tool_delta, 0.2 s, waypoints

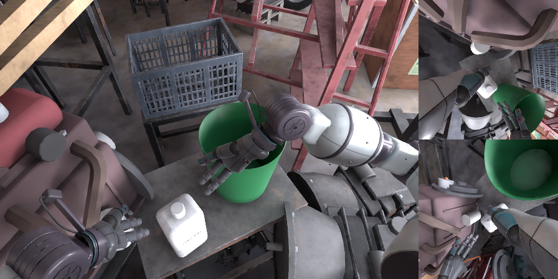R -52 568 319, -76 11 -65, -14 94 32, 35, tips 72 128 92, 38 177 120, 6 189 126. L -151 570 265, 75 27 60, 38 -92 -7, 35, tips 72 -128 92, 38 -177 120, 6 -189 126. Camera 946, -5 78 62, 100 6 0

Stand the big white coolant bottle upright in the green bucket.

R492508502500500500499t501500500i500499500m500500500 L493493501500500500499i500501501m500500500
